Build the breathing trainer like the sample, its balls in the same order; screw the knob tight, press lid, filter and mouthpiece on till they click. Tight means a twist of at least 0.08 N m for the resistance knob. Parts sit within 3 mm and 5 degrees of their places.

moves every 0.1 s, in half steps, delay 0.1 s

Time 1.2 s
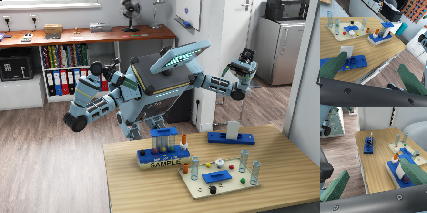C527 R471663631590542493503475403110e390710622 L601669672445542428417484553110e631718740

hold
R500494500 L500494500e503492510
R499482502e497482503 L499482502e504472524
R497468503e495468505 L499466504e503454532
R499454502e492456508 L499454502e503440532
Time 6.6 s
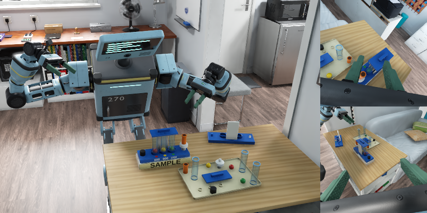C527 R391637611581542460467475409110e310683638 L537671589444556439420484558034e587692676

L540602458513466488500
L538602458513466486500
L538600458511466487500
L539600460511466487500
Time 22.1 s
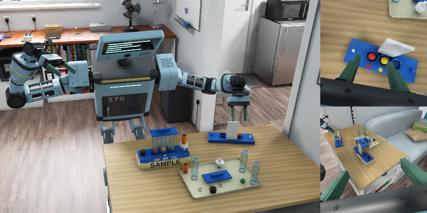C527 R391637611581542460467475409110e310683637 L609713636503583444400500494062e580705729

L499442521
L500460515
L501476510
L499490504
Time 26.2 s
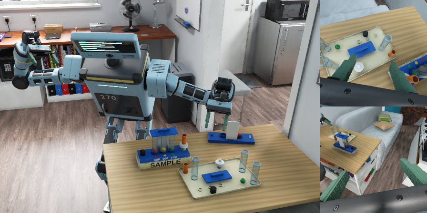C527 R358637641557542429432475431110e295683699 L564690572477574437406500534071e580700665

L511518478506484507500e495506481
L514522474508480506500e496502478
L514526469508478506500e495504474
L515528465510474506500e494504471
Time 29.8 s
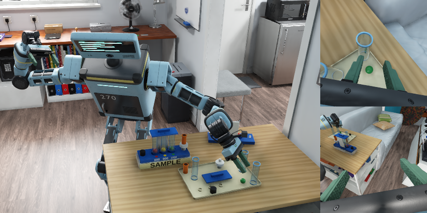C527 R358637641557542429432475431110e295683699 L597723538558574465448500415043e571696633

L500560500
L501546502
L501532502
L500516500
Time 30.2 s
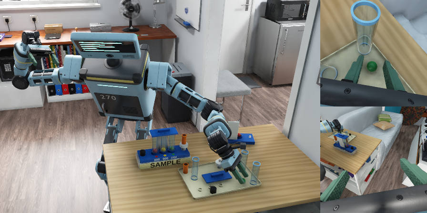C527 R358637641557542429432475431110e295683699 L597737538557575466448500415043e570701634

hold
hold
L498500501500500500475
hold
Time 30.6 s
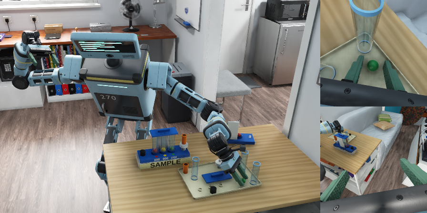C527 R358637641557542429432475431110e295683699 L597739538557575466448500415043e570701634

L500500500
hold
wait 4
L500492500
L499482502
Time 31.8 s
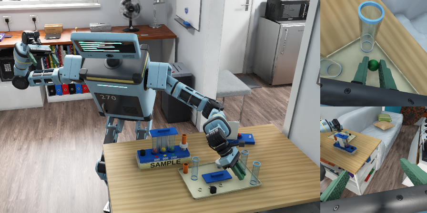C527 R358637641557542429432475431110e295683699 L595732541556575466449500414023e573698636

L456466576505494511500
L466474567505496509500
L471478560505498509500
Re500498500 L471482560505498509500e514344529
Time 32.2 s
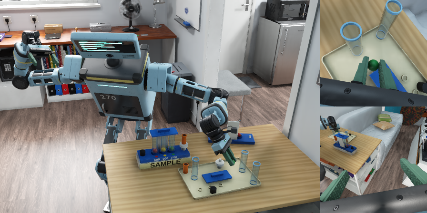C527 R358637641557542429432475431110e295683699 L586725556552580470452499412023e580684646

L474486563506496509500e496354524
L483488567505494509500e492390533
L482492578505494509500e486400541
L480492595505494511500e482404557
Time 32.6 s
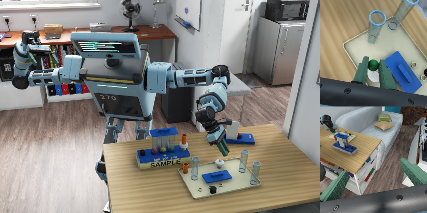C527 R357637641557542429432475431110e295683699 L580722569549583474454499411023e581654652

L482496609508494512500
L487498613508494512500
L495502611508494512500
L501502610508494512500
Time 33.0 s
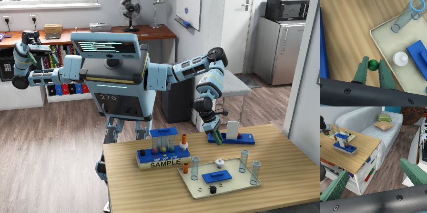C527 R358637641557542429432475431110e295683699 L576721592542588479458499409023e576635666

L511500609508494512500
L521500606506496513500
L527502598506496513500
L529500585507496511500
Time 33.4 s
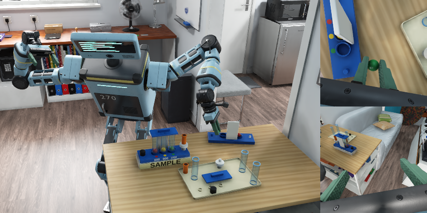C527 R358637641557542429432475431110e295683699 L578721616535593485461499408023e568624685

L528500565506496507500
L519500540503496503500
L512500522
L506500507501500502500
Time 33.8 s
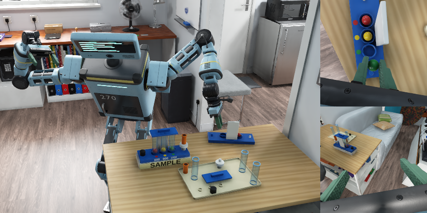C527 R358637641557542429432475431110e295683699 L584721630530595489464500407023e562620696

hold
hold
L502502499
L518514497
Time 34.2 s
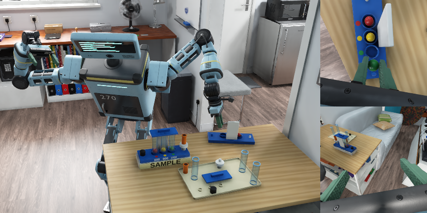C527 R358637641557542429432475431110e295683699 L584721631529595489464500407023e562620696

L534528495499500498500
L529540494
L514544498
L502538499
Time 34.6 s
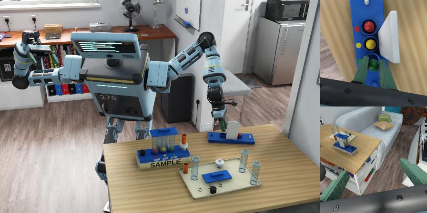C527 R358637641557542429432475431110e295683699 L590728630529595489464500407023e566623693

L500526500498500501510
L500514500
L500504500500500500500
hold
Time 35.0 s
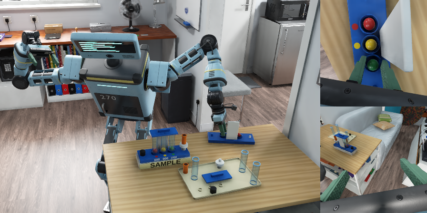C527 R358637641557542429432475431110e295683699 L590733630529595488464499407033e569626691

hold
hold
L494476502
L485452498
L478432481
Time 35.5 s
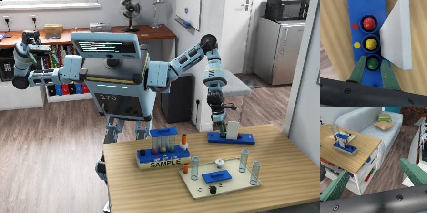C527 R358637641557542429432475431110e295683699 L589731630529595488464499407033e568625692

L473426460e492494515
L473436437497506497500e512516505
L474450418494512493500e521518478
L473466410491520488500e522512459
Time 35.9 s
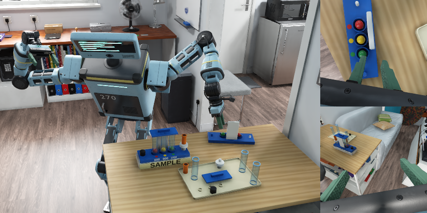C527 R357637641557542429432475431110e295683699 L584716622530594487462499407033e565623694

L473476410488526485500e521512455
L477482415488528485500
L478484419488528485500
L479486423485528483500
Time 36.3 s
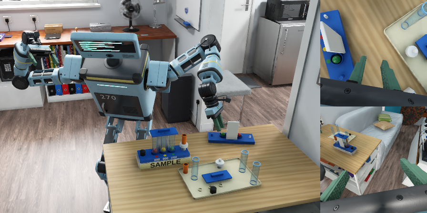C527 R358637641557542429432475431110e295683699 L578710601537589472444497417033e571627683

L478488425485528483500
L478490425487528483500
L478490427488528485500
L480490435488526487500
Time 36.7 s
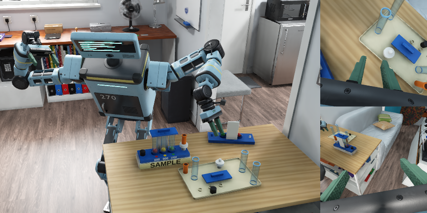C527 R358637641557542429432475431110e295683699 L573707585540581456428498431033e575632674

L483492446489520489500
L488494462492514492500
L491496475495510495500
L497498488
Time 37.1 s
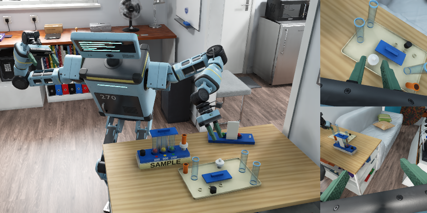C527 R358637641557542429432475431110e295683699 L570706575539575446419499441033e577636670

hold
L500500500
hold
B500501499
B497505489
B494512473
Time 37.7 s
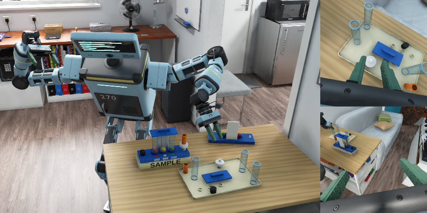C527 R358637641557542429432475431110e295683699 L569705573539574444418499442033e577636669

B491518462
B491517463
B495511478
hold
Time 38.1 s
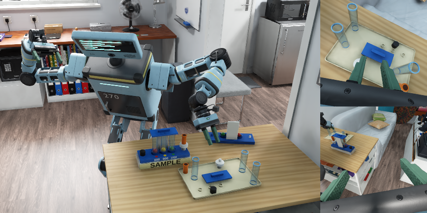C527 R360637651550542424426475437110e302683715 L564706564533574441413499450033e580636658

hold
hold
hold
hold
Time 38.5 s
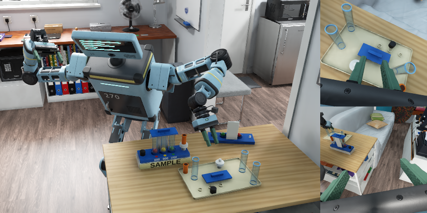C527 R359638652549542424425475438110e303683716 L562705562532574441413499451033e581636657

hold
hold
hold
hold
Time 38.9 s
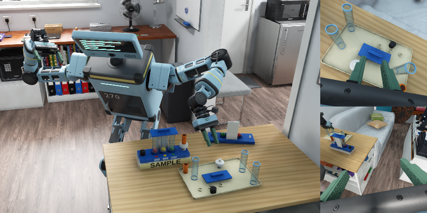C527 R359637652549542424425475438110e303683716 L563705562532574441413499451033e581636657

L502500499
L505500496500498500500
L514498490500496500500e505514496
L522498484500496500500e509524495
L531500477498494501500e513532494
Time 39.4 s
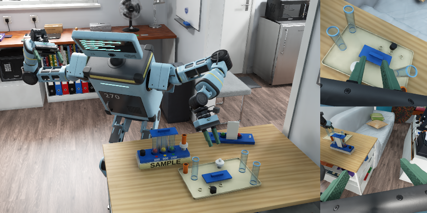C527 R359637652549542424425475438110e303683716 L565705561533574441413499450033e581638657

L538502473499490502500e514536490
L544504470501488502500e515546486
L547506468502488501500e514552482
L549512466505488503500e512558476
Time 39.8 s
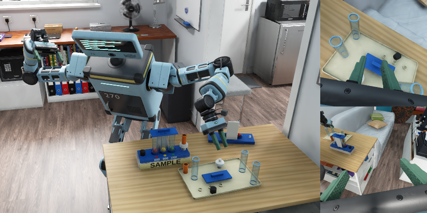C527 R359638652549542424425475438110e303683716 L575706554537574444418498443033e585649653

L548516464507488504500e508558469
L544522465510488506500e505562464
L538528465513488509500e499562457
L529532463515490510500e493560450
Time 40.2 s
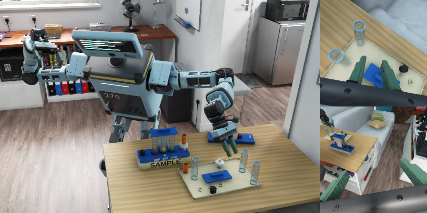C527 R359637652549542424425475438110e304683716 L584709547538579452423498436033e586659648

L521536463517494510500e487558445
L508536462518498512500
L494538464520500513500
L484534465522502513500e468542434
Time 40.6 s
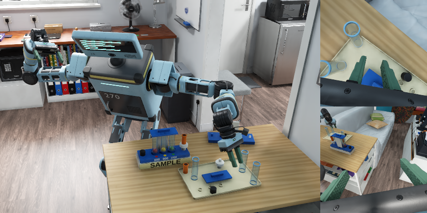C527 R359637652549542424425475438110e303683716 L587719538530589467425501433033e582674632

L472528466522504513500e461532434
L464518466521508515500e458524437
L456518468521510515500e454518438
L453510471518512514500e455506440
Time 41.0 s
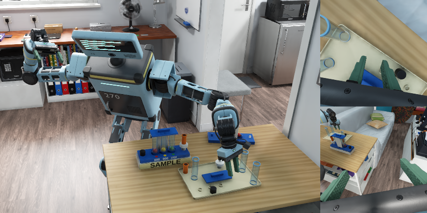C527 R359637652549542424425475438110e304683716 L580724531518596481422502438033e572680618

L450502474518512514500e452500445
L449496479516512512500
L452492482513512511500
L457488485513512509500
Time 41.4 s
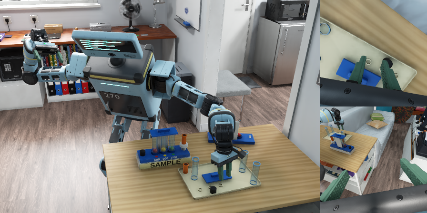C527 R359637652549542424425475438110e304683716 L570724526508599491416502445033e565680609

L459488488511512509500
L466488490508510508500
L473488493505506505500
L482492495505504503500
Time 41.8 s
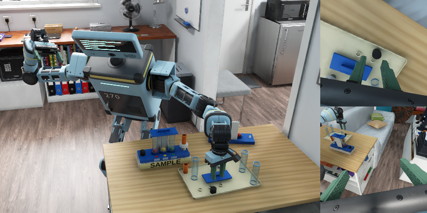C527 R359637652549542424425475438110e303683716 L562721524501600498412500452033e556678601

L491496498
hold
L500500500
hold
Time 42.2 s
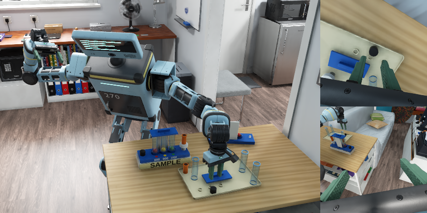C527 R359637652549542424425475438110e303683716 L560720523500600499412500453033e554677600

hold
L500520500
L501542502
L501560502
L498564501501500502500
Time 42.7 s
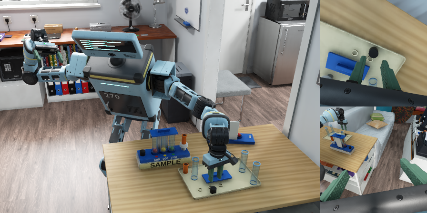C527 R359637652549542424425475438110e303683716 L560726523501600499412500453033e554681600

L498558501
L500544500
L500532500
L500522500
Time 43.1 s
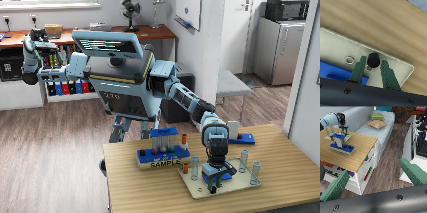C527 R359637652549542424425475438110e303683716 L560738523500600500412500453033e554685600

L500512500
hold
hold
L500500500500500500490
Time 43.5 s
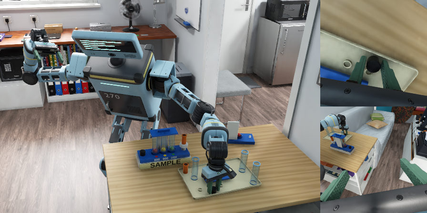C527 R359637652549542424425475438110e304683716 L560740523500600500412500453033e554686601

hold
hold
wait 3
L500492500
L501482502
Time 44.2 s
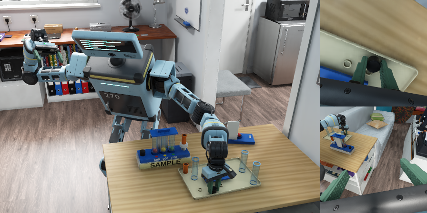C527 R359637652549542424425475438110e303683716 L560740524500600500412500453027e554685601

L511472516
L522464535
L540464562e575480563
L552468583
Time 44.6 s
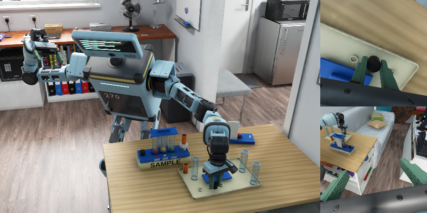C527 R359637652549542424425475438110e304683716 L562734527500600499412500453027e559684604

L559472594501496502500
L559474594501488502500
L559478594502474501500
L561482595502462501500
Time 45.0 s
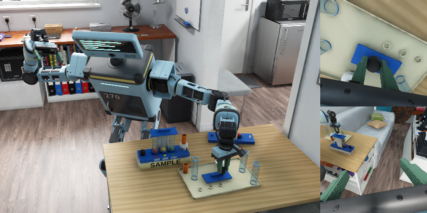C527 R359637652549542424425475438110e303683716 L574728546500600499413499450027e577678624

L561488595500448500500
L562492597500434500500
L559494596500422500500
L561496595501414502500e515452587
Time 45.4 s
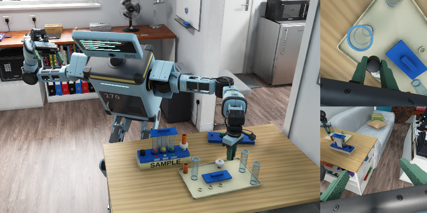C527 R359637652549542424425475438110e303683716 L589725570500600499445499417027e587663649

L561500595502410501500e508458583
L561500595502408499500e503464580
L559500596502408499500
L559500594500406500500
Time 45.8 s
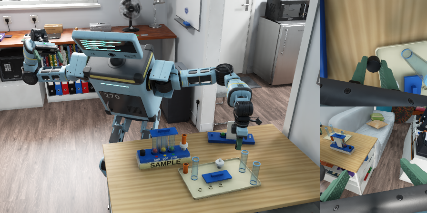C527 R359637652549542424425475438110e303683716 L600725588500600499501499400027e588657663

L561500593500408500500e489468567
L561500595502406499500e488474563
L559502596502406499500e487478558
L558506590500408500500e486480549
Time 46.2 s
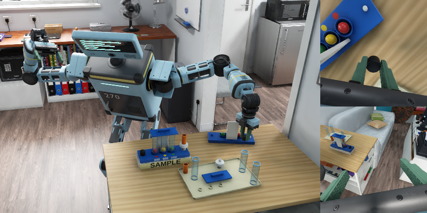C527 R359637652549542424425475438110e303683716 L613725609500600499566500425027e586650678

L551512580500412500500e488486539
L540516564502424499500e492490523
L525520539502446499500e496496509
L513518519500466500500e499500502
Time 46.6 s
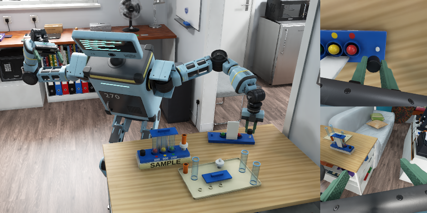C527 R359637652549542424425475438110e304683716 L624727626500600499598500479027e583647687

L504512507500484500500
hold
hold
L499500498500500500500
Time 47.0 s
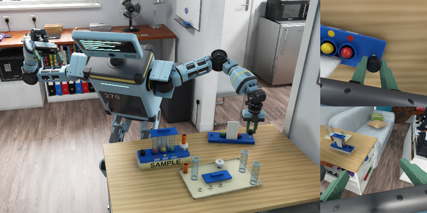C527 R359637652549542424425475438110e303683716 L625730629500600499600500496027e583647687

hold
L500502500
L500512500
L500524500501500498500
L502526499
L500520500
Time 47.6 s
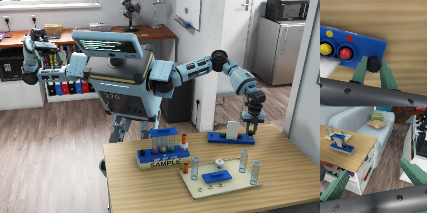C527 R359637652549542424425475438110e303683716 L625733629500600500600500496027e583647686

hold
L500504500
hold
L500502500500500500505
L500502500500508500500
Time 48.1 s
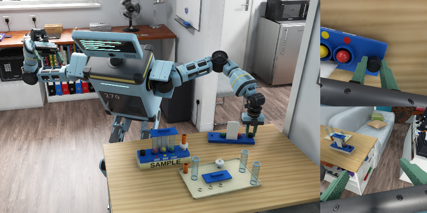C527 R359637652549542424425475438110e303683716 L625735629501600500600499496027e584648685

L500504500500544500500e502512508
L500506500500582500500
L500506500501602502500e505526511
L500506500501606502500
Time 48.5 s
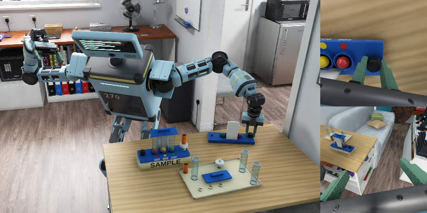C527 R359637652549542424425475438110e303683716 L626735629501600500594499466027e584650686

L500506500501606502500
L500506500501608502500e502520508
L500506500501606502500
L500506500500606500500e503522510
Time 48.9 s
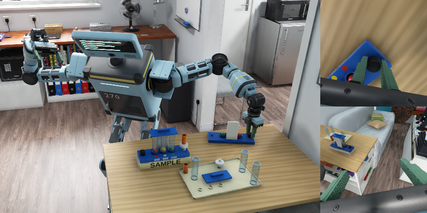C527 R359638652549542424425475438110e303683716 L626735629501600499542499409027e585654689

L500506500500606500500
L500506500501606502500
L500506500502606501500e501516504
L500506500502606499500
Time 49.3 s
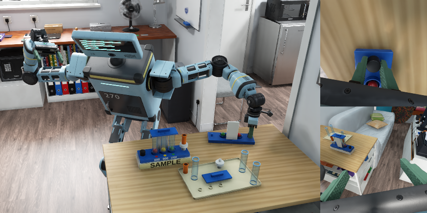C527 R359637652549542424425475438110e303683716 L626735629501600499465499406027e585657690

L501506502500606500500e502514506
L501506502501606502500
L501506502502606501500e501514504
L501506502500606500500
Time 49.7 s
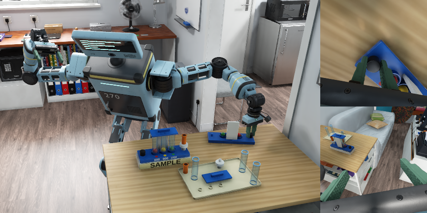C527 R359637652549542424425475438110e304683716 L626735628501600499405500467027e585660691

L501506502501606502500e500516506
L501506502502606501500
L501506502502606499500
L501506502500606500500e501514504
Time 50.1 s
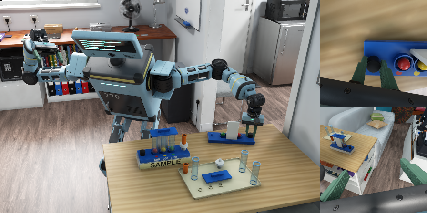C527 R359638652549542424425475438110e303683716 L625735629501600499410501544027e585662692

L502506501501606502500
L502506501501606502500
L502506501502606499500e501510502
L502506501502606499500
